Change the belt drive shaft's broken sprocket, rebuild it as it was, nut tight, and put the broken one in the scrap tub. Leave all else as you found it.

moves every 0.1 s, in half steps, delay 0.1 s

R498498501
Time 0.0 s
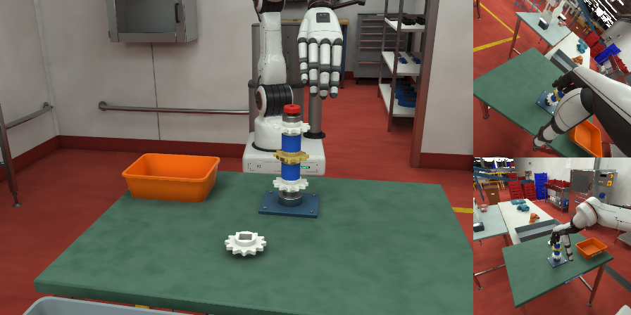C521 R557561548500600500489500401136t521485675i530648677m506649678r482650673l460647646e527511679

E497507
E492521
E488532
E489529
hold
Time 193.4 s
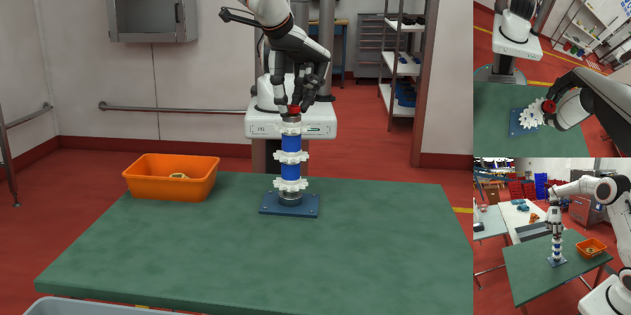C521 R530565510499600501570500572037t519537677i535595677m508595678r485561580l469559572e525482582

Rt502498500i499502500r501498509l500497508
R499498503500486500500t501500500m501501500r500499506l501499504
R499498503500452500500
R501500502500424500500r499500503l501500502
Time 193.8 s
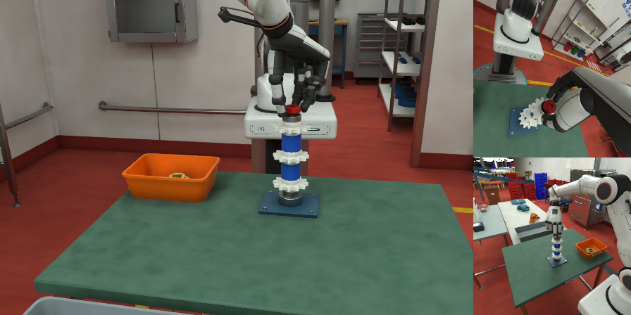C521 R530565510500600500567500574044t522533677i534598678m509599678r486558589l469556579e525482582

R503500501501412502500
R501500502501408502500r500500503l500500502
R501498502503402501500r500500503l500500503
R501498502501396504500
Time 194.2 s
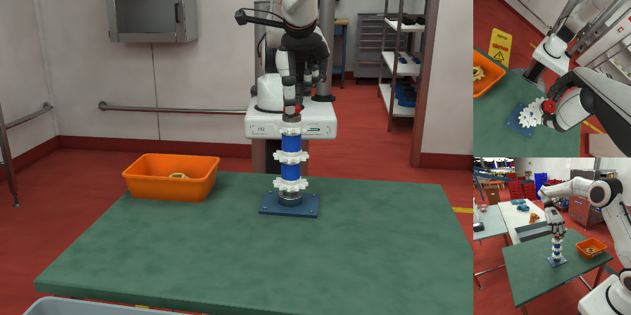C521 R530565510501600499511501599044t522533677i534599678m509599678r486557592l470556582e532484579

R501498502501394504500
R499496503501392504500
R499496503501390502500
R499496503499390503500
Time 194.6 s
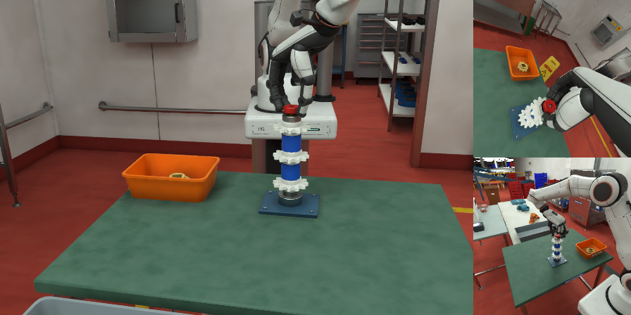C521 R530565510501600500445501583044t522534677i534599678m509599678r486557594l469556584e539479587

R499496503499394503500
R501496502499390503500
R501496502498394501500
R501496502498396501500
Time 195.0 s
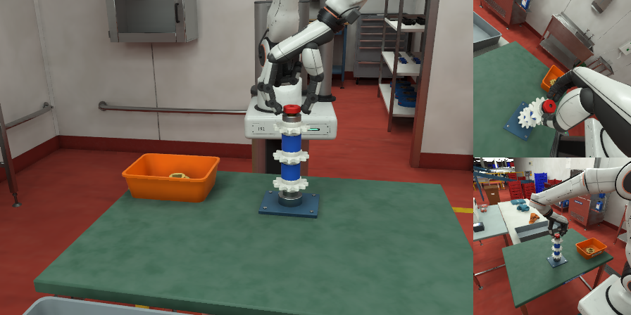C521 R530566510500600501400500505044t522534677i534599678m509599678r486557594l469556584e539469608

R499496503497398499500
R499496504497404499500
R499496504496408499500t500503500i500498500m500497500
R499496503496430499500t500505500i500496500m500495500
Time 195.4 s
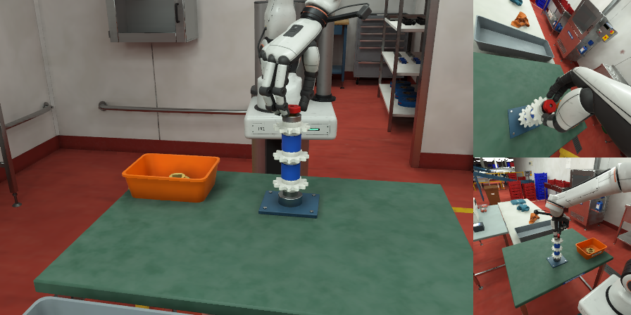C521 R530566510500600502425501434044t522534677i534599678m509599678r486557594l469556584e534465629

R499496503496448499500m500495500
R498498501497456499500t500504500i500496500m500495500
R498496501497458499500t500504500i500496500m499500500
R498496501497462499500t499500500i500496500
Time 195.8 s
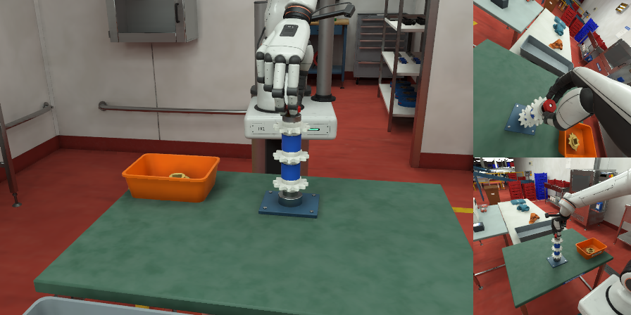C521 R530566510499600501462501407035t522538677i534595678m509595678r486557594l469556584e532465638

R498496501497478499500t500506499i500498500m500496499
Rt500518495i499493498m500490497r500500496l501500497
R498498501499500498500t502529491i498488496m500486495l501501496
R498498501t501523493i498491497m500490496r500500496
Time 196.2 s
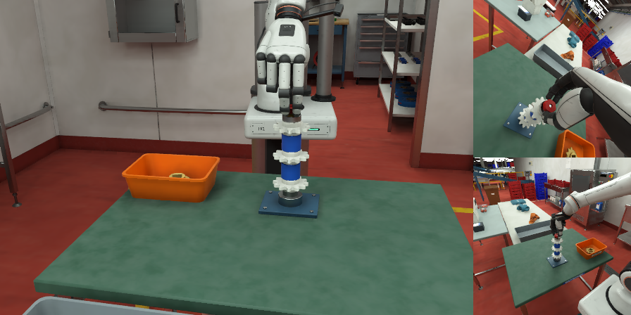C521 R530565510499600500479500402033t522539677i534593678m509593678r486557593l469556583e533465640

R498498501t501525493i498489497m500488496r500500496l501501497
R498498501500504500500t501527492i498488497m499487496r500500496l501501497
R498498501500520500500t502531490i498486496m499485495r500501496l501501497
R498498501500536500500t502532489i498485496m499484494r500501496l500501497
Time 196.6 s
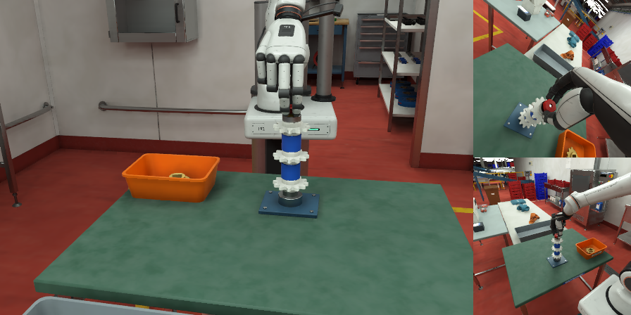C521 R530565510500600500479500402031t522540676i533592678m509593678r486557588l470557579e533465640

R498498501500542500500t502525493i499490497m500487496r500501496l500501497
R496498501500544500500t504523494i499491498m500488496r500501496l500501497
R497498503500552500500r500501496l500501497
R498500501500568500500
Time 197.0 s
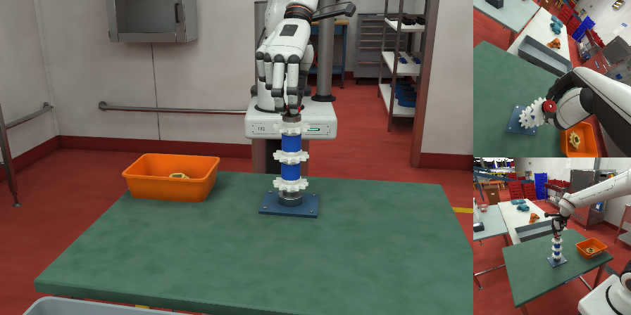C521 R530565510500600500451500413031t519540676i534591678m509593678r486559583l470559574e532465638

R500500500503582501500t507525493i497489497m499487495r499502498
R498500501503592501500t508529491i497488496m499486494
R498500501502600499500t509532489i497486495m499484493r499502499
R498500501502604499500t510532489
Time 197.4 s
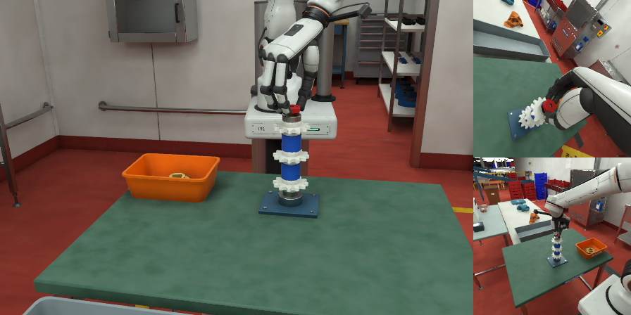C521 R530565510500600499411500454030t518541676i534591678m509592678r486560580l469560572e535466624

R496500501504604499500i497487496
R496500501504602499500t511532489
R497500503504598499500
R499500504504560499500t512532489
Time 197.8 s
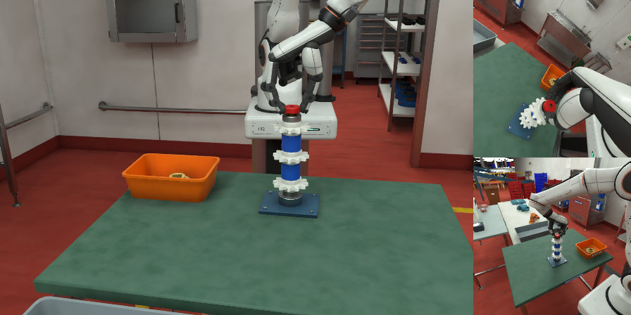C521 R530565509500600498405500530029t517541676i534590677m509592678r485561580l469560572e540472602

hold
R498500507501504497500
Rt513532490
hold
